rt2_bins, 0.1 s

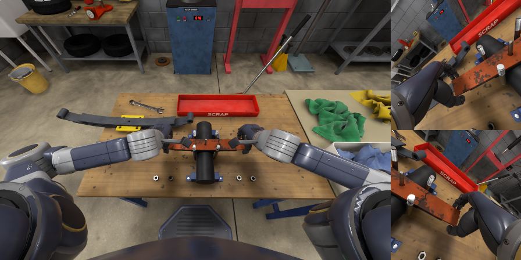R 387 -191 124, 2 0 -100, 100 -1 2, 52, tips 15 13 125, 24 78 125, 6 80 125, -10 40 66, -21 39 60. L 389 111 123, 1 0 -100, -100 1 -1, 52, tips 15 -13 124, 23 -79 125, 7 -80 125, -10 -41 66, -21 -39 60. Base. Head 0 56. Camera 104 0 644, 56 0 -83, 0 -100 0

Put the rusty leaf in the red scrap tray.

0 128 128 128 128 128 128 136 128 129 128 128 127 128 128 127 128 128 128 128 128 128 128 128 128 128 128 128 128 137 128 126 128 128 129 128 128 130 128 128 128 128 128 128 128 128 128 128 128 128
